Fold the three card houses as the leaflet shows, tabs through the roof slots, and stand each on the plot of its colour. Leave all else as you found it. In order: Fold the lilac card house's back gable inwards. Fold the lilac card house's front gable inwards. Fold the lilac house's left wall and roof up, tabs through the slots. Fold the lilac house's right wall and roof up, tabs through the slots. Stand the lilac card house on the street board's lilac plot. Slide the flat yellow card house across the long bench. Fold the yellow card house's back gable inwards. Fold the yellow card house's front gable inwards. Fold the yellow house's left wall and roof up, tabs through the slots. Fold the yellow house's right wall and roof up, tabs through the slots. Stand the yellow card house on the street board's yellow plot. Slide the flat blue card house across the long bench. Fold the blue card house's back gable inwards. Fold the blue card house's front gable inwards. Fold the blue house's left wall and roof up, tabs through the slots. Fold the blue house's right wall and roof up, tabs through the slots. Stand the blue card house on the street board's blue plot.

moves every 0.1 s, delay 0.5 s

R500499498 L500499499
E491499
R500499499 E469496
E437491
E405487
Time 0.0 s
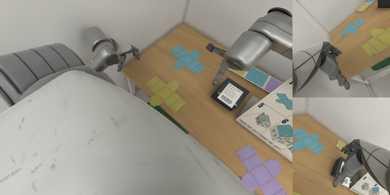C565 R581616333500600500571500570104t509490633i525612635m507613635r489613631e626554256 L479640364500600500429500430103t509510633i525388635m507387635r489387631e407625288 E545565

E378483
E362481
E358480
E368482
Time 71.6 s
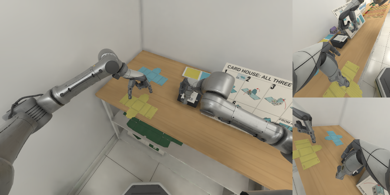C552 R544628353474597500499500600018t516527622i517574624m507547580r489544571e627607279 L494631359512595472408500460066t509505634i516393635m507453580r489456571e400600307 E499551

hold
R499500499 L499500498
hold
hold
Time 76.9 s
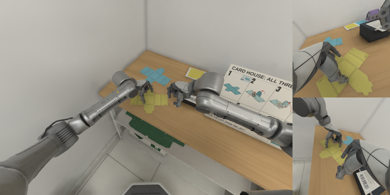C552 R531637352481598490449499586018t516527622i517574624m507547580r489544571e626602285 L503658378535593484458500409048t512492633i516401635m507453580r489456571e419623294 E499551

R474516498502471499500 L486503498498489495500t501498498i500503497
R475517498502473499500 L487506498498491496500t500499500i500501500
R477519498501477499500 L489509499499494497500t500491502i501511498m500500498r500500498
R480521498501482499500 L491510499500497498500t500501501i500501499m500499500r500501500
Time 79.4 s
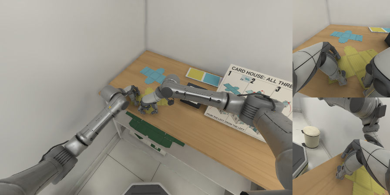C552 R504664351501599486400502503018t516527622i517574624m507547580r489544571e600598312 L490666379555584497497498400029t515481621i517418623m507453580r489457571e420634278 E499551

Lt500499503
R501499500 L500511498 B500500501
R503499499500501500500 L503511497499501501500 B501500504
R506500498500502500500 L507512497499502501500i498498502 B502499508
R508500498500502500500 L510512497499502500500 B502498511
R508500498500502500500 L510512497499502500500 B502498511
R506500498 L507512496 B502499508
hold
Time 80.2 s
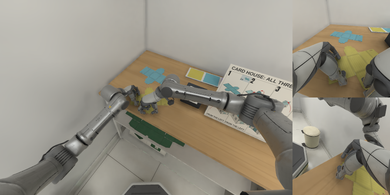C551 R505663351501599486400501503018t516527622i517574624m507547580r489544571e601598313 L491665380555584497496498400029t515481622i517418623m507453580r489457571e420634279 E499551

L500513498
L499513498i498497502
hold
Lt500499503
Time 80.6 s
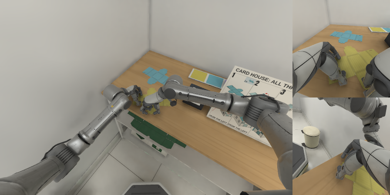C551 R508663350501599486400501506018t516527622i517574624m507547580r489544571e604598311 L495665379554584495493498400029t515481622i517419623m507453580r489457571e422634280 E499551

hold
Li498496502
Li498496501
hold
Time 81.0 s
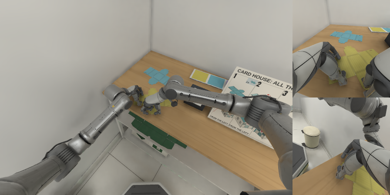C551 R508663350501599486400501506018t516527622i517574624m507547580r489544571e604598310 L495665379554584495493498400029t514481622i517419623m507453580r489457571e422634280 E499551

Lt500499502
R500502501 Li498496501
R502507504
R504509505500499500500
R505506505
R504502505
R504501504i500501500
R503500503 Lt500500502
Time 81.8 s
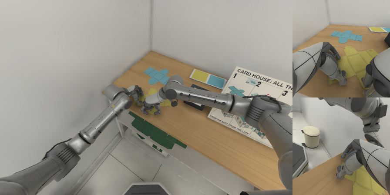C551 R508664350501599486400501506018t516527622i517574624m507547580r489544571e604599310 L495665379554584494493498400028t515480622i517418623m507453580r489457571e422634280 E499551

R502498502
R502494502
R501491502 Li498496502
R501489503i499498500
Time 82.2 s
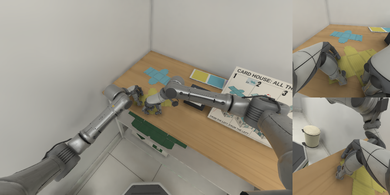C551 R510666352500599486400501505017t516527622i517574623m507547580r489544571e604599310 L495665379554584494493498400028t515480622i516418623m507453580r489457571e422634280 E499551

R501485505502500500500i499497500
R501482508504500499500
R502481512504501499500i500496499
R502482516505501500500i500496499
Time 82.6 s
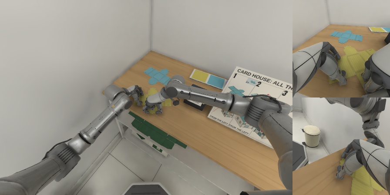C551 R511664353501599486400501505019t516527622i518576624m507547580r489544571e605598311 L495665379554584494493498400029t515480622i516418623m507453580r489457571e422634280 E499551

R502486519506500500500i500495499 Lt500501502i498496502
R502489521505500499500
R499492522504500500500i500500499
R498497523504500500500i500502500
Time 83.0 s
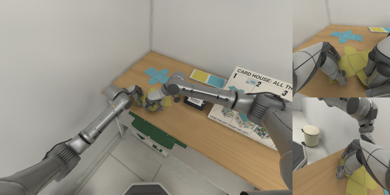C551 R511658355501599490400502504019t516527622i517576624m507547580r489544571e606594312 L495665379554584495493498400028t515480622i516418623m507453580r489457571e423634280 E499551

R499503525
R500509525 Li498495502
R499516522
R499519518
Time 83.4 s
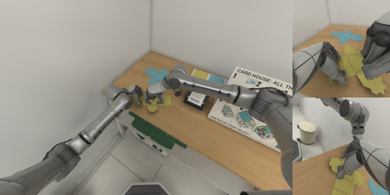C551 R512652363502600497400502505017t516527622i518572624m507547580r489544571e605591315 L495665379554584495493498400029t515481622i516418623m507453580r489457571e422634280 E499551

R500518513
R500516509
R500514506
R500511503
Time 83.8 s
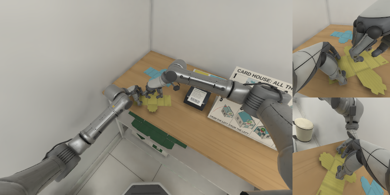C551 R512655374501600500400501505018t516527622i518574624m507547580r489544571e599592318 L495665379554584495493498400029t515481622i516418623m507453580r489457571e423634280 E499551

hold
R500502501 Li498494502
hold
R500500500
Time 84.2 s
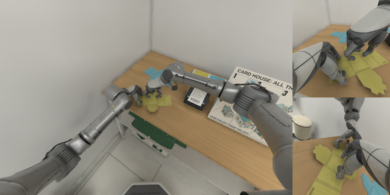C551 R512662379501600500400501505018t516527622i518574624m507547580r489544571e594594318 L495665379554584495493498400029t515481622i516418623m507453580r489457571e423634280 E499551

Li497494502
hold
Lt499502502
hold
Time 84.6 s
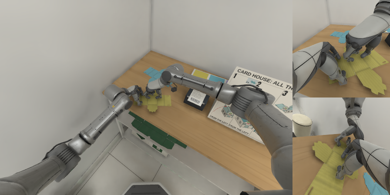C551 R512664380502600500400502505018t516527622i518574624m507547580r489544571e593595318 L495665379554584495493498400029t515480622i516418623m507453580r489457571e423634280 E499551

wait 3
R499496504
R499485517
R499479530
R499485539
R500496544
R500504543
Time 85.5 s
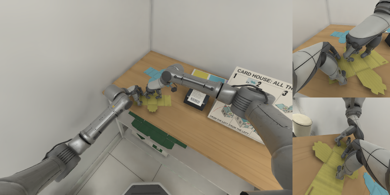C551 R512664380502600500400501505018t516527622i518574624m507547580r489544571e593595319 L495665379554584495493498400029t515480622i516418623m507453580r489457571e423634280 E499551

R500509535
R500514520 Lt499502503
R500515507
R500509502
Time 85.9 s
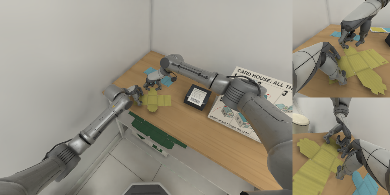C551 R512658396501600500400501505018t516527622i518574624m507547580r489544571e580589326 L495665379554584495493498400029t515480622i516418623m507453580r489457571e423634280 E499551

hold
hold
Lt499503502
hold
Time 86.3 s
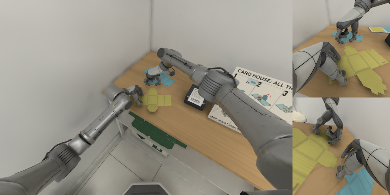C552 R512663406501600499400501505018t516527622i518574624m507547580r489544571e561585329 L496665379554584495493498400028t515480622i516418623m507453580r489457571e423634280 E499551

hold
R501501499
hold
Li497493502
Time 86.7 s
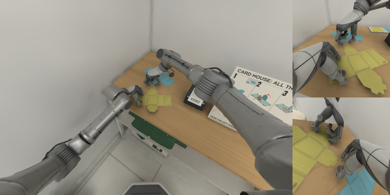C551 R512664406502600500400502505018t516527622i518574624m507547580r489544571e560585329 L495665379554584495493498400028t515480622i516418623m507453580r489457571e423634280 E499551

hold
Lt499504502
hold
R500491495
R500480486e544501497
R501477476499500500500
R500483467498500501500
R498490460497500501500
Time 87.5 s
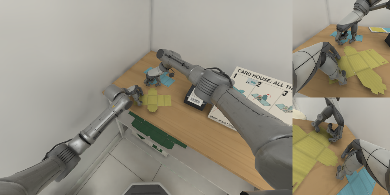C551 R512664406502600500400502505018t516527622i518574624m507547580r489544571e560586329 L495665379554584495493498400029t515480622i516418623m507453580r489457571e423634280 E499551

R498496454495500501500
R497499452495499501500e531506487
R497501451495499500500e527504487
R498501451494500500500
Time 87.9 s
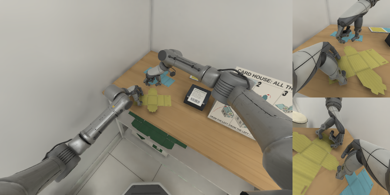C551 R512656396502600500400502505018t516527622i518574624m507547580r489544571e581587327 L495665379554584495493498400029t515481622i516418623m507453580r489457571e422634280 E499551

R498501452494500501500
R498503454495499501500
R498507460496499500500
R498514470496500500500
